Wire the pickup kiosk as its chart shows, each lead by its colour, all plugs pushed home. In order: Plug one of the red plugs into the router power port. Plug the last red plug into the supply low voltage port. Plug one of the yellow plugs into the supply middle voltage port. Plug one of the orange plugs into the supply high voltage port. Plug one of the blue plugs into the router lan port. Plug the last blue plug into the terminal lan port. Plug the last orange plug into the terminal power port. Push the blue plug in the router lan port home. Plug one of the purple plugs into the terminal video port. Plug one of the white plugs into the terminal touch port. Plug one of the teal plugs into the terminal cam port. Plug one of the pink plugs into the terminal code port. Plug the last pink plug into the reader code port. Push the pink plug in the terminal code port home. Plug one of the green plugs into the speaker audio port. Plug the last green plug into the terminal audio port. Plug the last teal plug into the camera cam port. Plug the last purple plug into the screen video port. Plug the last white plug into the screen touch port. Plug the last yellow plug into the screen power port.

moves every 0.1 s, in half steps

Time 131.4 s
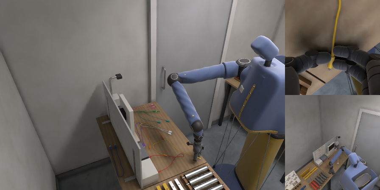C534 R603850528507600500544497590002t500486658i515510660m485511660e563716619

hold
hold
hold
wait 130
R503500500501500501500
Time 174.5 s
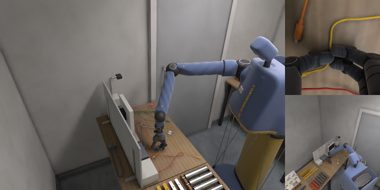C534 R529847553500600498593500536000t500491659i515505660m485505661e562701640

R569456537500496500500
R569452528501496499500
R564444510501496499500
R556436489501496499500e503456508
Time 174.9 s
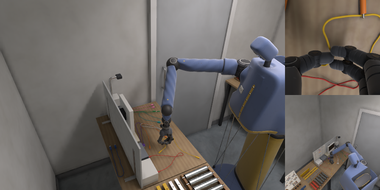C534 R543837559500600498592501539000t500491659i515505660m485505661e564694651

R547428475501496499500
R544428467501496499500
R545438457501494499500
R547456448
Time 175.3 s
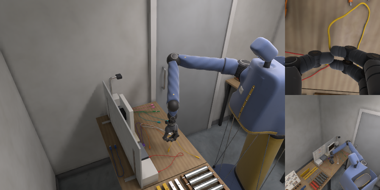C534 R552823552499600498591501542000t500491659i515505660m485505661e564685649

R548486439501494499500
R545516433e490516434
R543540433501496499500
R537550439500496497500
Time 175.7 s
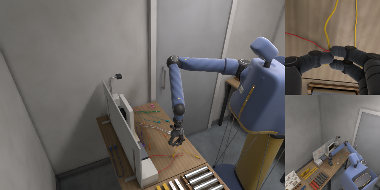C534 R561824541500600499589500545000t500491659i515505660m485505661e562687635

R532562451499496499500
R525570464499496501500
R519572474499496501500
R515566478
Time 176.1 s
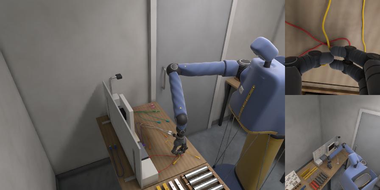C534 R567840531501600499588500548000t500491659i515505660m485505661e562699625

R511548485500498500500e502536477
R507530493e501520484
R504512496
R504504498499500501500
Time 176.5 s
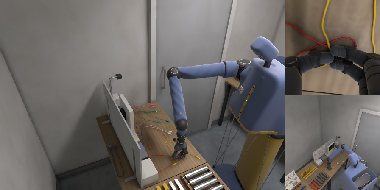C534 R569849528502600499587499549000t500491659i515505660m485505661e562704622

hold
hold
hold
hold
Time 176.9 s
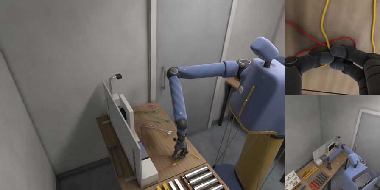C534 R568848529501600498587500549000t500491659i515505660m485505661e562704622

hold
hold
hold
hold
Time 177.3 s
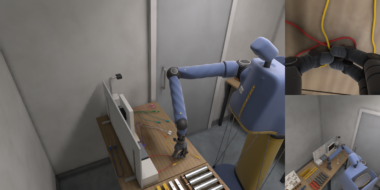C534 R568848528501600498587500549000t500491659i515505660m485505661e562704622

hold
hold
hold
hold
R509496490
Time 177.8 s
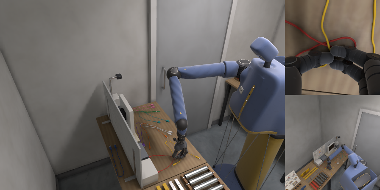C534 R568848528501600498587500549000t500491659i515505660m485505661e562704622

R517494478
R527498468
R532502462
R527502468
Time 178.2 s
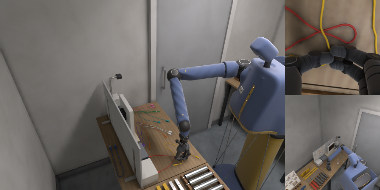C534 R573848522501600498587500549000t500491659i515505660m485505661e562705617

R516502480
R508502491
hold
hold
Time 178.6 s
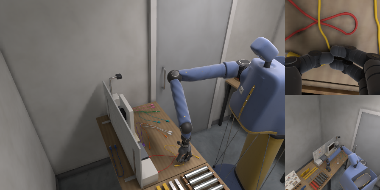C534 R575848520501600498587500548000t500491659i515505660m485505661e562706614

hold
hold
Rt500506495i500497497m500495496
Rt500496498i500506499m500505498
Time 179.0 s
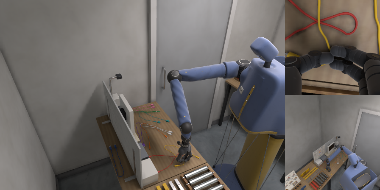C534 R575848520501600498587500548000t500491659i515505660m485505661e562706614

Rt500484501i500517500m500518499
Rt500480502i500519501m500522501
Rt500485501i500516501
hold
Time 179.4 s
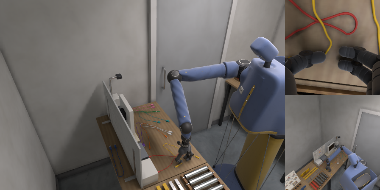C534 R575848520501600498587500549024t500475660i515521660m485522660e562706614

Rt500498499m500503500
hold
hold
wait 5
R501488499
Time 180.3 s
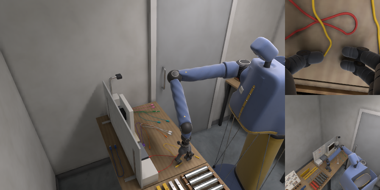C534 R575848520501600498587500549033t500471659i515527660m485527660e562706614

R501470499
R497454494501508501500
R488446486500522500500
R484452482500538500500e500482503
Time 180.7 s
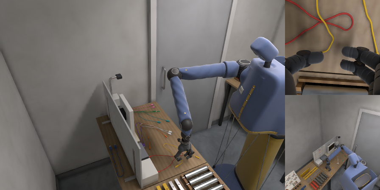C534 R573839518501600498592500539033t500471659i515527660m485527660e562702615

R485468484500552500500
R487482485500560500500
R491492489499564501500
R490488488499564501500
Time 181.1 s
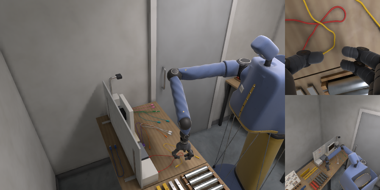C534 R570835516500600497600500494033t500471659i515527660m485527660e562704616

R491492489499562501500
R490494488499562501500e500518500
R491492486499564501500
R491492486500564503500
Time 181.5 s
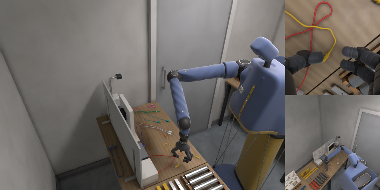C534 R568834514498600497586500449033t500471659i515527660m485527660e562708617

R490492488500562503500
R491496486499562501500e501502487
R490496488499564501500e500482476
R487492485500562503500e501490482
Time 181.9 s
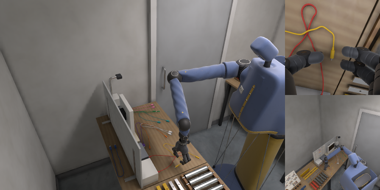C534 R565833511496600498554501416033t500471659i515527660m485527660e562708614

R487494485500556500500e502510483
R488494486500546500500e502510486
R491494489500532503500e502496483
R498498493500518503500e501494487
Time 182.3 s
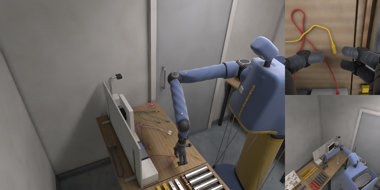C534 R562832509495600499528501404033t500471659i515527660m485527660e563708611

R500498497500508500500
R501498499
hold
hold
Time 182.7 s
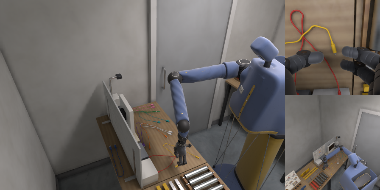C534 R562832509495600500524501403033t500471659i515527660m485527660e563708610

R501508499500494500500t500507500i500495500m500495500
R501518499499488501500
R500528497499478501500i500495500m500495500
R500534497497466500500t500499499i500500499m500499499
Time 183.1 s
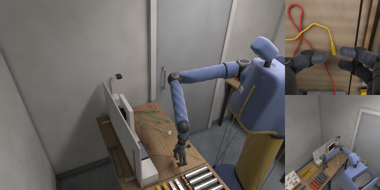C534 R562837508495600498536500407022t500478659i515522660m485522660e563709610

R501540496496460499500t500501499i500498499m500498499e501512499
R501542499496460499500t500498500i500499500m500499500e501512499
R501540499497468500500t500501499i500497499m500497499e501518501
R501540499499476499500t500501501i500499501m500499501
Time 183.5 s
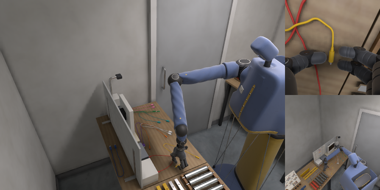C534 R562847508497600495559498419021t500477658i515521659m485520659e563712610

R501528499499486499500t500502500i500499500m500499500
R501518499t500499501i500501501m500500501
Rt500500501i500500501
R504502498
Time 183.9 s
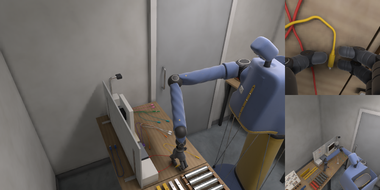C534 R562850508497600494562497422020t500478658i515520659m485520660e563715610

hold
hold
R506502500t500505500i500496500m500495499
R507502501
Ri500496500m500495500
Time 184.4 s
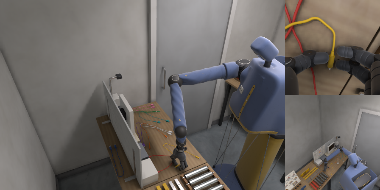C534 R562850508497600494562497422012t500482658i515517659m485516660e563715610

Rt500503501i500496501m500495501
Ri500496501
Rt500503501i500496501m500495500
Rt500498500i500496500m500499499
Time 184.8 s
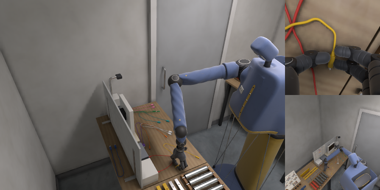C534 R562850508497600494562497422006t500484659i515513660m485512661e563715610

Ri500495500
Ri500495500
Ri500499501
Rt500507497i500497498m500495497
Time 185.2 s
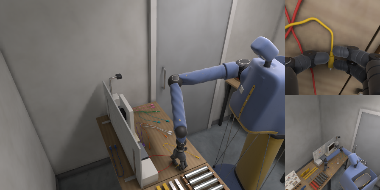C534 R562850508497600494562497422006t500482658i515509660m485513660e563715610

Rt500513494i500493496m500490495
Rt500517490i500488493m500486492
Rt500515492i500489494m500487494
Rt500512494i500491495m500489495
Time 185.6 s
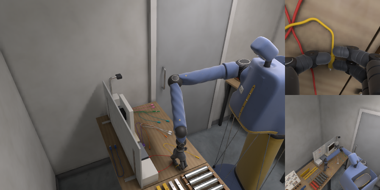C534 R562850508497600494562497422002t500486657i515509659m485511659e563715610

Rt500510495i500492496m500490496
Rt500508496i500493497m500492496
Rt500506497i500495498m500494497
R503494500t500504499i500497499m500496499
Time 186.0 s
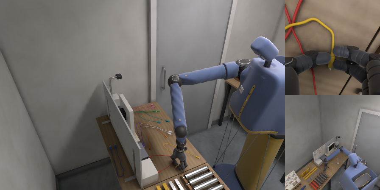C534 R562850508497600494562497422003t500485658i515510659m485511660e563715610

R501478501t500502499i500498499m500497499
R499450504500502500500
R492420509499504499500t500503499i500497499
R478410521496506499500e492444541
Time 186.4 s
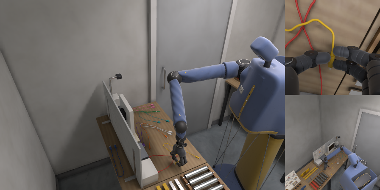C534 R561840510497600494561496421004t500485658i515510660m485511660e562709614

R459422538496506499500
R441446555496508496500
R430472564494510495500
R426490568494510495500
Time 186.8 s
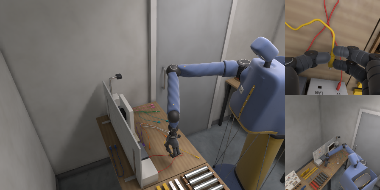C534 R548828522499599489556491417003t500485659i515510660m485511660e562701629

R425496570494510497500
R426498568494510497500e506502568
R425500567494510497500e507502561
R422506558496508499500e506508544
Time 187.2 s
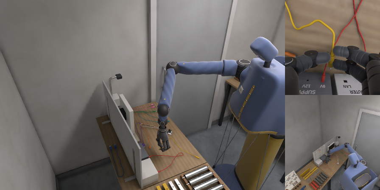C534 R533829535501599485550487414003t500485659i515510660m485511660e563701644

R414520543496508499500e504520520
R413534523497506500500e501530493
R424544500e499536466
R440542486499500501500e495534452
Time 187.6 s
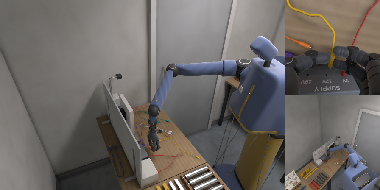C534 R513837541502598483546484413003t500485659i515510660m485511660e563706644

R462530482e497526459
R480514490
R494504495
hold
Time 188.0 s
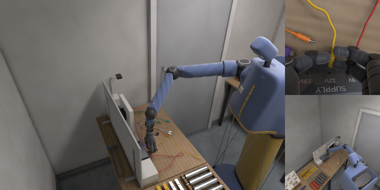C534 R509840540501598482547484413003t500485659i515510660m485511660e563709639

R503498497500502503500
hold
hold
hold
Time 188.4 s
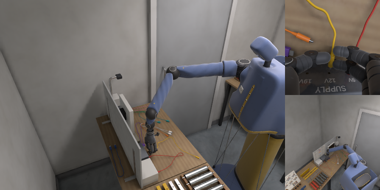C534 R509841539500598482546484413003t500485659i515510660m485511660e563709639

R511480502i500498499
R526462507t500498499i500504499m500503499
R556454522t500492500i500511500m500510500
R586456536t500489501i500513500m500513500e509472570
